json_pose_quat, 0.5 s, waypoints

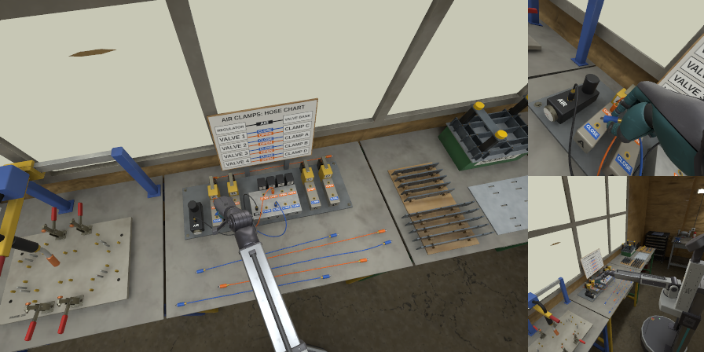R 912 239 115, 8 23 -97, 95 28 14, 0, tips 15 39 122, 16 63 122, 7 33 73, -8 30 66, -17 31 58. Base. Camera 493 103 1165, 47 -7 -88, -19 -98 -2
{"arm": {"position": [0.912, 0.239, 0.115], "rotation": [0.037, -0.587, -0.800, -0.117], "gripper": 0.000, "thumb": [0.015, 0.039, 0.122], "index": [0.016, 0.063, 0.122], "middle": [0.007, 0.033, 0.073], "ring": [-0.008, 0.030, 0.066], "little": [-0.017, 0.031, 0.058]}, "base": [0.000, 0.000, 0.000]}

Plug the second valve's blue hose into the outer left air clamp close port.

{"arm": {"position": [0.904, 0.245, 0.132], "rotation": [-0.110, -0.521, -0.846, -0.023], "thumb": [0.016, 0.047, 0.119], "index": [0.017, 0.057, 0.121], "ring": [-0.008, 0.030, 0.064], "little": [-0.016, 0.031, 0.060]}}
